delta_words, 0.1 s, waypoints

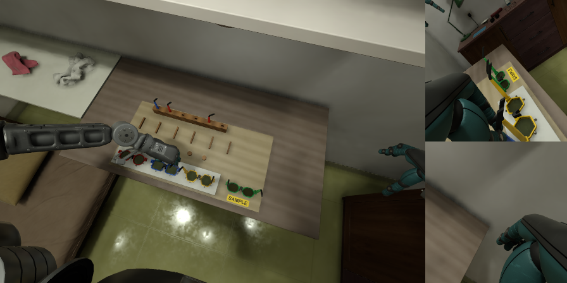R 477 480 99, 0 100 0, 30 0 96, 96, tips 15 -12 123, 21 106 124, 4 106 125, -13 107 122. L -153 675 172, 11 99 -2, -96 11 26, 0, tips 15 -39 124, 16 -55 125, 7 -45 65, -11 -42 57. Base. Head 17 69. Camera 821, 0 93 36, 100 0 0

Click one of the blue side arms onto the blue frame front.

R right 0t500500500 L left 1 down 10 near 1 tipaway 0t501492498i501507497m500500500r500500501 B500499500 E501499
